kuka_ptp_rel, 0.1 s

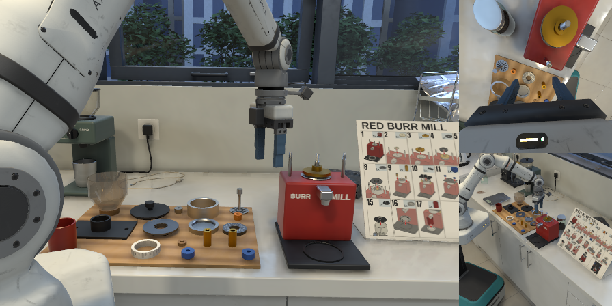R joints -35 32 92 0 56 34, 526 332 990, 1 0 -100, 2 -100 0, 69. Torso joints 496. Base. Camera 154 -308 1158, 39 90 -21, 92 -39 2

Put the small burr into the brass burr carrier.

PTP_REL {A1 -1.49, A2 0.51, A3 2.28, A4 0.00, A5 -2.78, A6 1.49}
